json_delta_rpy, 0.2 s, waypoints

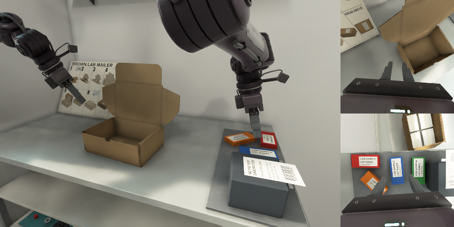R 594 -404 883, 4 -26 -97, -98 -18 1, 63. L 430 167 949, 44 -23 -87, -47 -88 0, 26. Base. Camera -5 -414 1123, 84 43 -33, 46 -89 0

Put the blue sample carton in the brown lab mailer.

{"right": {"position": {"x": 0.1, "y": 0.5, "z": -14.0}}, "left": {"position": {"x": -0.2, "y": 0.6, "z": -14.5}}, "base": {"forward": -0.1, "left": 0.0, "turn_left": 0.0}}
